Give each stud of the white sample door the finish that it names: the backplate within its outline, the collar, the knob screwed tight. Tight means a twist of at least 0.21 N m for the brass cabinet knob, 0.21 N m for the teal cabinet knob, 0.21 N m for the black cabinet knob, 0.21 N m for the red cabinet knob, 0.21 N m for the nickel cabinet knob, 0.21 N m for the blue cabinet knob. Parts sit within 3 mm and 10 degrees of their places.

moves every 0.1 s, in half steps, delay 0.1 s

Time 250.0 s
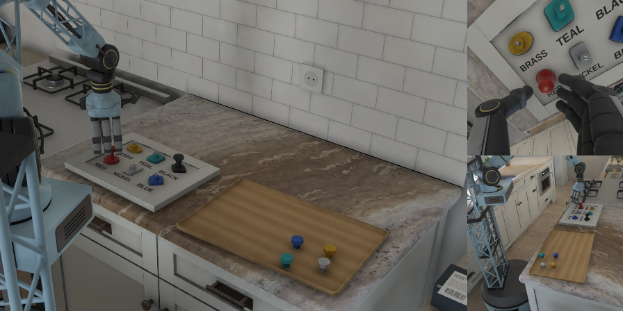C528 R410728694500600500524500403044t500465675i530533678m500533678r470534678e369579621

R517478483500486500500
R536490463499468499500
R559496443497454500500
R580498427497440500500
R590500417499432501500
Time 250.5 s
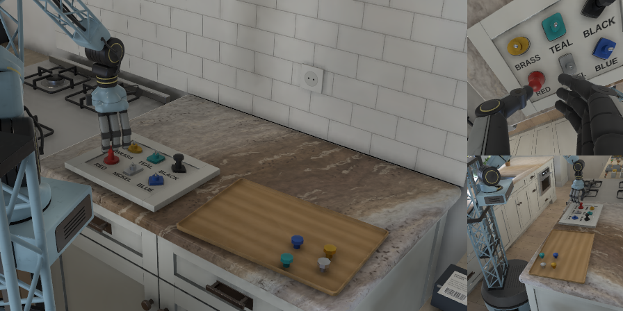C528 R419724685500600499547499412044t500465675i530533678m500533678r470533678e379571617

R591500413499428501500
R591500410497428500500
R590500411499428499500
R588500413499428499500
R588498416499430499500
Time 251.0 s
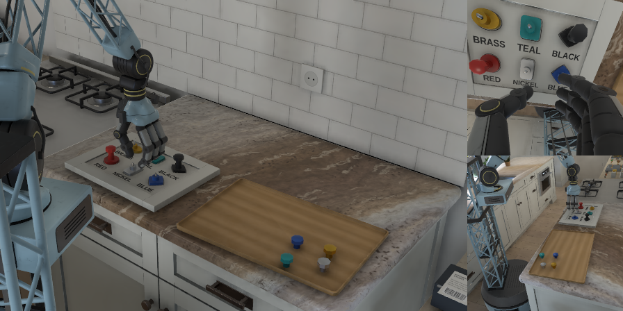C528 R442725663502600500591498458044t500465675i530533678m500533678r470533678e404561609

R585498418499432499500
R578500423499436499500
R577500424499440499500
R574500427500442500500
R571500430500442500500
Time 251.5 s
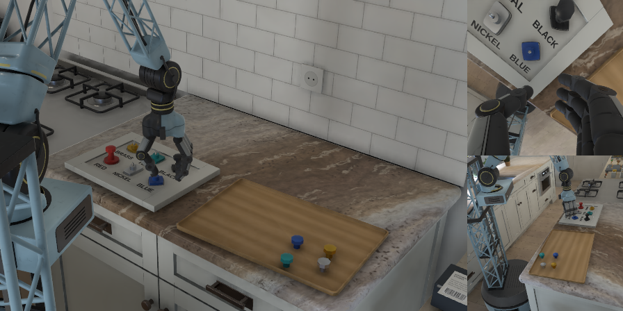C528 R464724643504600501599496515044t500465675i530533678m500533678r470533678e426555598

R570500431500444500500
R569498436500446500500
R566500436500448500500
R564500437500448500500
R564500437500448500500e556498451
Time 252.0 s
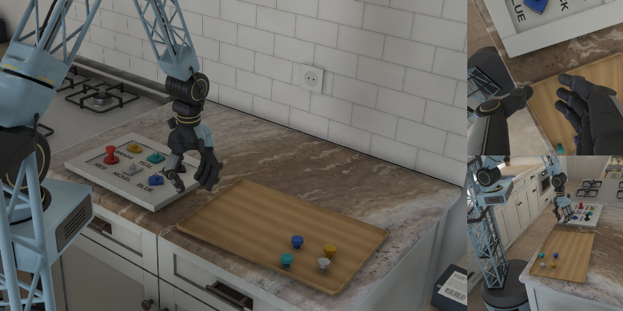C528 R481724626503600503580496560044t500465675i530533678m500533678r470533678e446553583

R566500436500448500500e546498458
R567500434501448499500e542500460
R569500433501446499500e543502458
R569500433500446500500e541504459
R567500437500448500500e539506460
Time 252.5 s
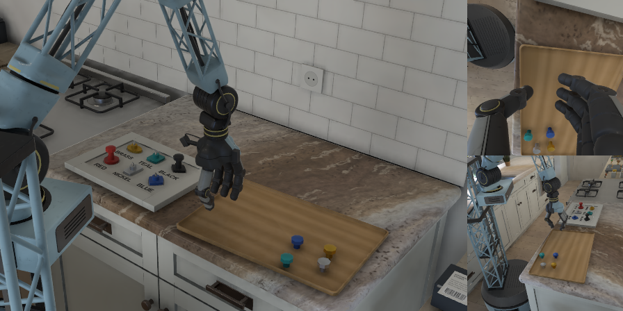C528 R499724609502600505544494590044t500465675i530533678m500533678r470533678e458553572

R566500438500448500500e543506453
R566500436501448499500e552506441
R567500434503446500500e556508431
R567500434501446501500e554512427
R569500436501446501500
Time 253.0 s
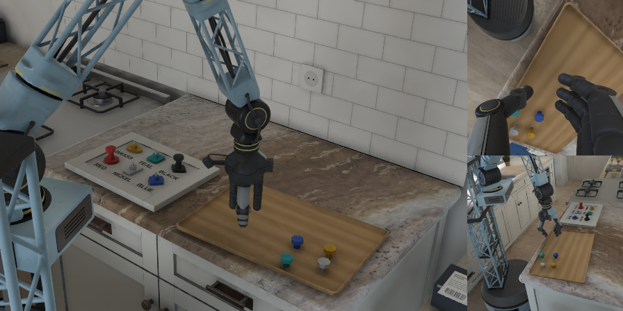C528 R516724593500600507499493600044t500465675i530533678m500533678r470533678e471555557

R571500433501444499500
R574502427501442499500
R571506430501444501500
R566514438501448501500
R546528456501464501500
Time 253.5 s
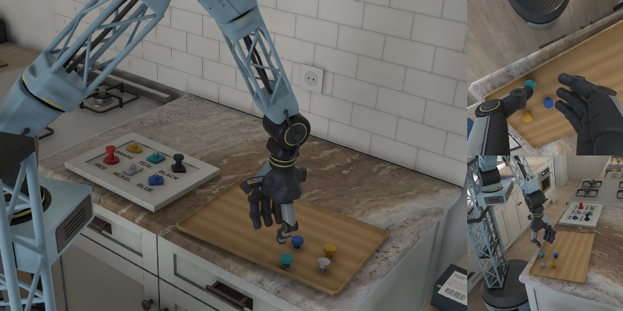C528 R534725576496600506451492587044t500465675i530533678m500533678r470533678e484561537

R527538476501480499500
R508536491501492499500
R501524499499496499500
R500510500
R499504501
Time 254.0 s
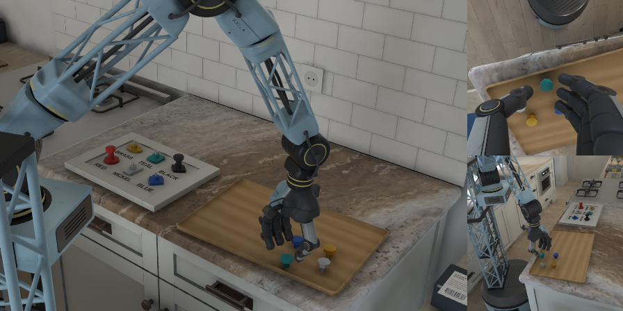C528 R540732571495600506439492579044t500465675i530533678m500533678r470533678e489567535

hold
hold
hold
R499502501m500499500r500499500
R497508503500498500500i500501500m500501500r500501500
